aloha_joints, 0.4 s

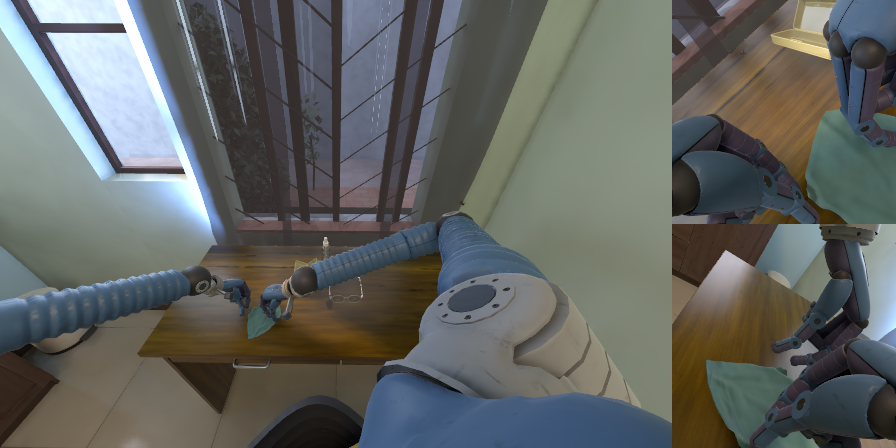R joints 41 64 -75 124 26 -40 56, 540 -222 34, 4 19 -98, 91 39 12, 0, tips 17 31 144, 15 55 142, 6 34 82, -9 32 70. L joints 87 13 -118 88 87 -31 24, 638 -159 35, -26 2 -97, -52 84 16, 4, tips 17 -29 144, 15 -60 142, 6 -34 81, -9 -32 70. Torso joints 453. Camera 61 -66 767, 58 -57 -59, -70 -72 0
[1.511, 0.220, -2.068, 1.543, 1.515, -0.534, 0.421, 0.03, 0.017, -0.029, 0.144, 0.015, -0.060, 0.142, 0.006, -0.034, 0.081, -0.009, -0.032, 0.070, 0.724, 1.121, -1.308, 2.164, 0.460, -0.704, 0.985, 0.00, 0.017, 0.031, 0.144, 0.015, 0.055, 0.142, 0.006, 0.034, 0.082, -0.009, 0.032, 0.070, 0.453]

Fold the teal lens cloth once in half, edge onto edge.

[1.500, 0.223, -2.060, 1.543, 1.497, -0.538, 0.426, 0.04, 0.016, -0.022, 0.142, 0.015, -0.060, 0.142, 0.006, -0.035, 0.082, -0.009, -0.032, 0.069, 0.722, 1.120, -1.309, 2.159, 0.459, -0.700, 0.985, 0.01, 0.015, 0.028, 0.143, 0.015, 0.055, 0.142, 0.007, 0.035, 0.082, -0.009, 0.032, 0.069, 0.454]
